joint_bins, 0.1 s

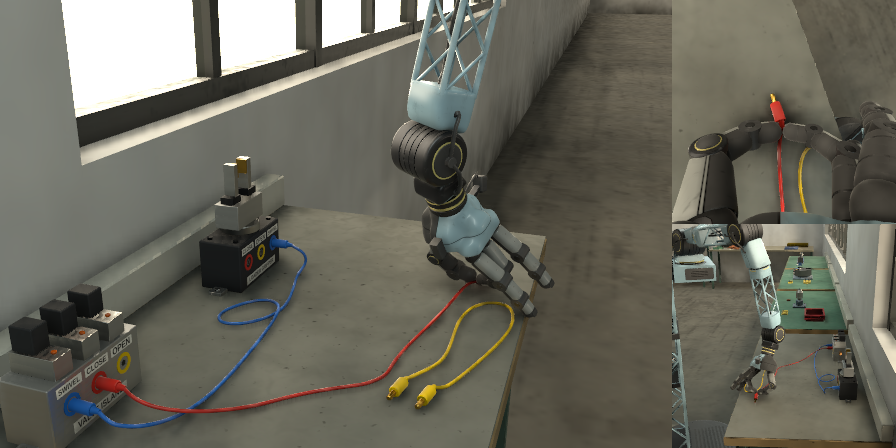R joints 66 76 11 101 83 -40 72, 270 -562 20, -37 -32 -87, -75 66 8, 1, tips 0 -15 157, 30 105 171, 0 9 160, -30 103 172. Torso joints 852. Camera 499 535 514, 1 -94 -34, -100 -1 0

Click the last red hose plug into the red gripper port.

128 130 128 127 128 128 128 0 128 128 128 128 128 128 128 128 128 128 128 128 128
